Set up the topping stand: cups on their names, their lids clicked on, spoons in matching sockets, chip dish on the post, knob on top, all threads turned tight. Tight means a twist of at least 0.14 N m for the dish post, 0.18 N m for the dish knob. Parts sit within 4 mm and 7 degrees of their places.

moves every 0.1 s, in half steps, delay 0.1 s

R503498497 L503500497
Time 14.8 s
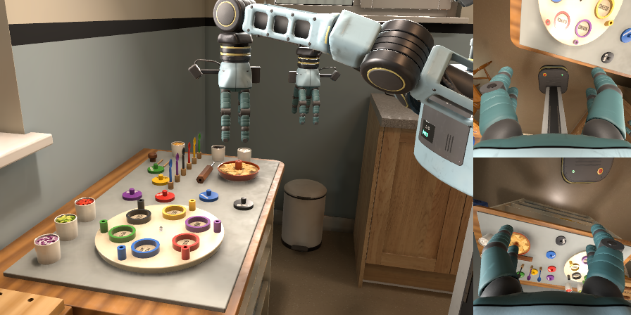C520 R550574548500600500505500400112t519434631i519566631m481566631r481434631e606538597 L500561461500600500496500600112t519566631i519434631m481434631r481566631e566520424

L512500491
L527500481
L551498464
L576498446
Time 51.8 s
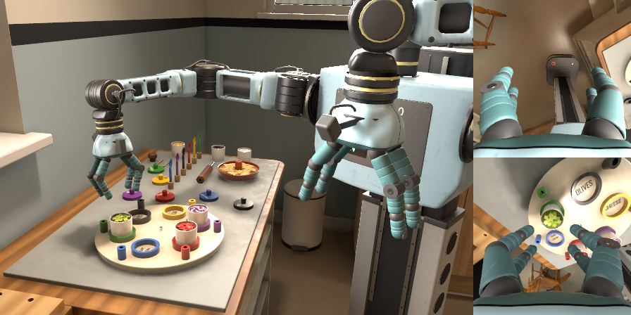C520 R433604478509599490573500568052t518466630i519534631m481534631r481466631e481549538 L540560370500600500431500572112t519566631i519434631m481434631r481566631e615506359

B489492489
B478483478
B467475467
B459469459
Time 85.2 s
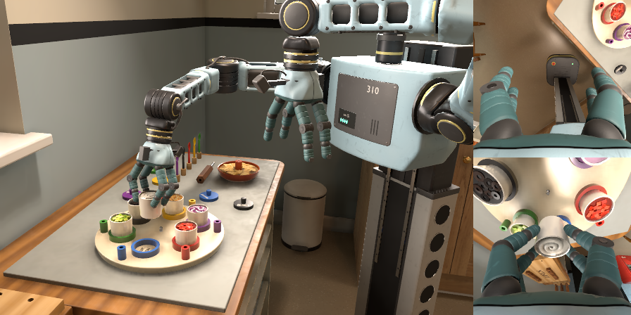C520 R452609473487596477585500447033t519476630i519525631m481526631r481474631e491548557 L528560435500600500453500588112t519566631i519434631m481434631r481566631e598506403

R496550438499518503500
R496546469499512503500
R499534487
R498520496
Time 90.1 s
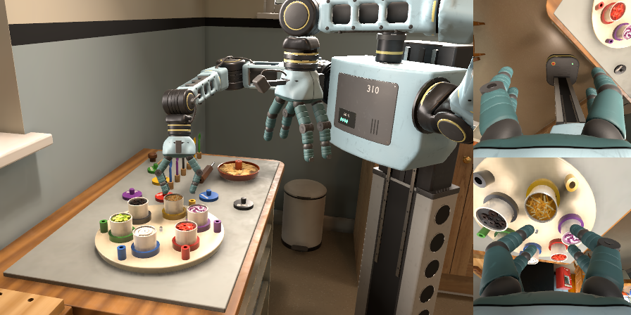C520 R466613502503596471599501512052t519466631i519534631m481534631r481466631e497550585 L528560435500600500453500588112t519566631i519434631m481434631r481566631e598506403

R570508576499450498500
R577508570499450498500
R580508564501450497500
R587508559501448497500
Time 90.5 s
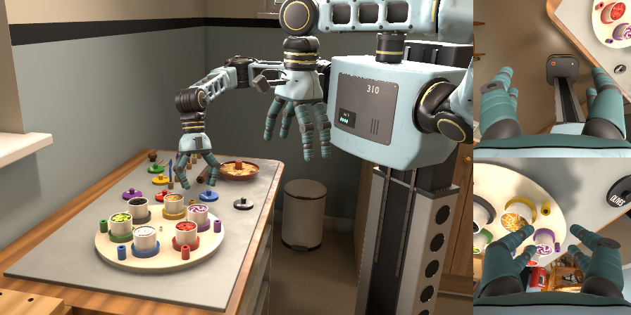C520 R478614514511596472592501539052t519466631i519534631m481534631r481466631e503551597 L528560435500600500453500588112t519566631i519434631m481434631r481566631e598506403

R591508553501448497500
R593508548499450498500
R593510545499450498500
R593514543499450498500
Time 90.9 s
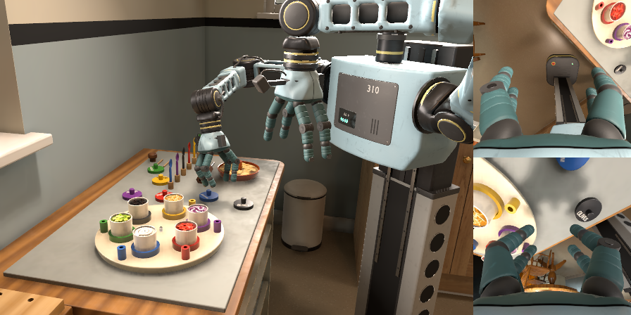C520 R492615523518595477577501563052t519466631i519534631m481534631r481466631e510552605 L528560435500600500453500588112t519566631i519434631m481434631r481566631e598506403

R591520544501450497500
R584528538501452497500
R571534533501458497500
R550536523501468497500
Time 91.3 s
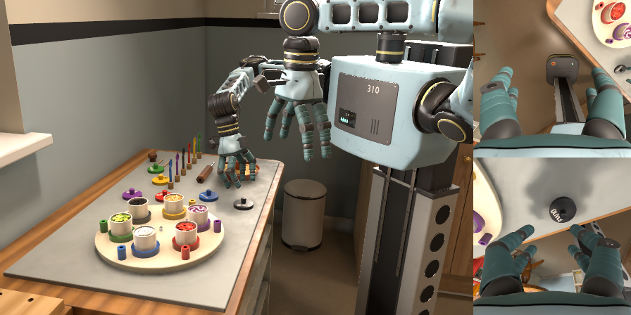C520 R506619530525595482557500582052t519466631i519534631m481534631r481466631e516552610 L528560435500600500453500588112t519566631i519434631m481434631r481566631e598506403

R530532513499480498500
R516524506500490500500
R505514502500496500500
hold
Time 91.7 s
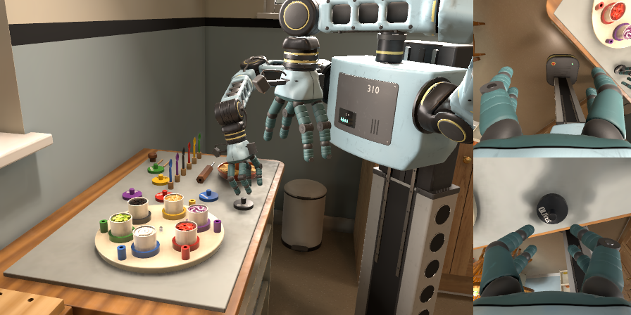C520 R511624532527595485547500588052t519466631i519534631m481534631r481466631e517553611 L528560435500600500453500588112t519566631i519434631m481434631r481566631e598506403

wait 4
R504500498
hold
hold
hold
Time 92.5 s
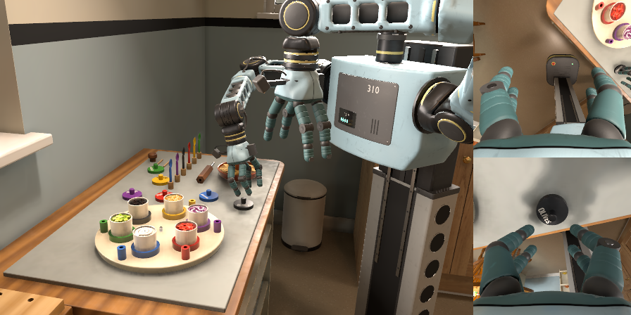C520 R511625532527595485547500588052t519466631i519534631m481534631r481466631e517553611 L528560435500600500453500588112t519566631i519434631m481434631r481566631e598506403

R502510499t500505500i500495500m500495500r500505500
R504522498500498500500
R504534500i500495500m500495500r500505500
R503540501t500505500i500495500m500495500r500505500
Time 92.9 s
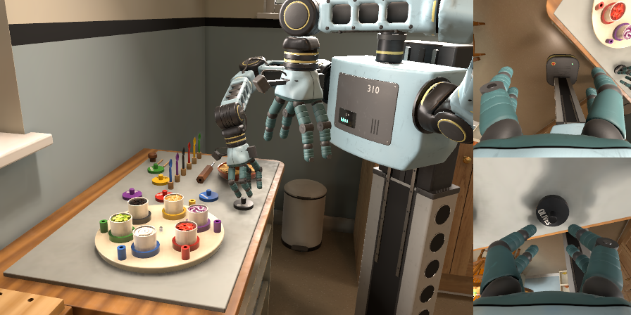C520 R511627532528595486547500588045t519470631i519531631m481531631r481469631e516553611 L528560435500600500453500588112t519566631i519434631m481434631r481566631e598506403

R503536501i500495500m500495500r500505500
R503528501t500504500i500495500m500495500r500505500
R502516499t500504500i500495500m500495500r500505500
Rt500504500i500495500m500495500r500505500
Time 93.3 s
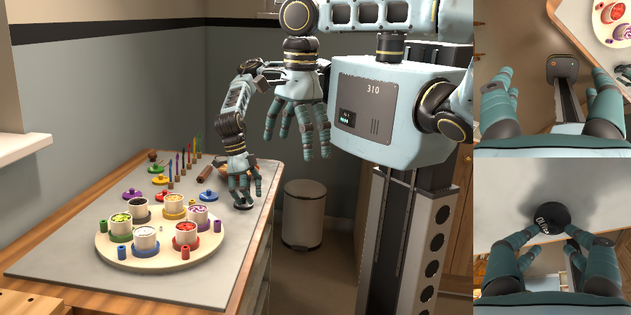C520 R511632532528595486546500589035t519475631i519526631m481526631r481474631e515555610 L528560435500600500453500588112t519566631i519434631m481434631r481566631e598506403

Rt500504500i500495500m500495500r500505500
R503500501t500504500i500495500m500495500r500505500
Rt500504500i500495500m500495500r500505500
Rt500504500i500495500m500495500r500505500
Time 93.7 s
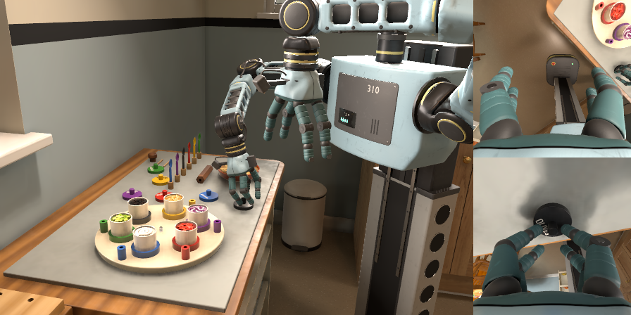C520 R511633532528595486546500589025t519479631i519520631m481520631r481480631e515555609 L528560435500600500453500588112t519566631i519434631m481434631r481566631e598506403

Rt500504500i500495500m500495500r500505500
Rt500504500i500495500m500495500r500505500
Rt500504500i500495500m500495500r500505500
Rt500504500i500495500m500495500r500505500
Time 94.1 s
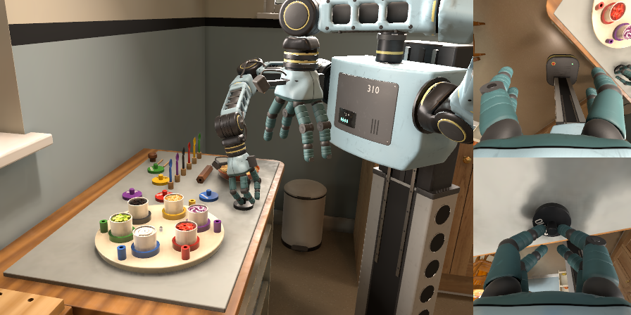C520 R511633532528595486546500589015t519484631i519515631m481515631r481485631e515555610 L528560435500600500453500588112t519566631i519434631m481434631r481566631e598506403

Rt500499500i500499500m500495500r500505500
Rt500499500m500495500r500505500
Rm500495500r500505500
Rm500495500r500505500
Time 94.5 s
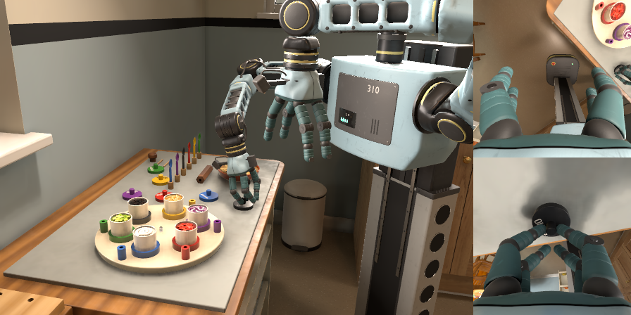C520 R511633532528595486546500589014t519484631i519514631m481509631r481491631e515555610 L528560435500600500453500588112t519566631i519434631m481434631r481566631e598506403

Rt500504499i500494498m500495498r500505498
Rt500512495i500482492m500484491r500516491
R502492499t500519491i500472484m500475483r500525483
R502480499500502500500t500520490i500470482m500473481r500527481
